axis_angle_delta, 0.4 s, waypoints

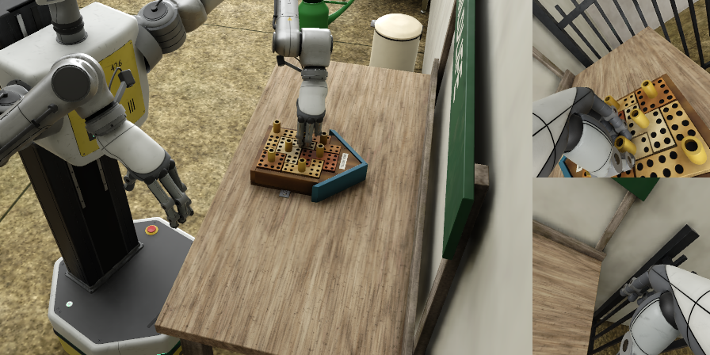R 516 -224 311, 0 0 -100, 100 0 0, 104, tips 9 -10 133, 25 112 135, 7 113 135, -11 113 131. L 497 290 77, 0 -1 -100, -52 85 -1, 14, tips 16 -34 135, 26 -66 136, 7 -63 135, -11 -40 67. Camera 1049 -650 994, -42 58 -70, 82 58 -1

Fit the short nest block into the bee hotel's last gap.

right position: 0.0 0.0 0.0; rotation: 0.39 -0.89 0.24 0.1
left position: 0.1 0.0 6.1; rotation: 0.35 -0.81 -0.47 0.1; gripper: 2.6; thumb: -0.1 0.5 0.0; index: 0.0 -0.5 0.0; middle: 0.0 -0.8 0.0; ring: 0.0 -0.2 0.3
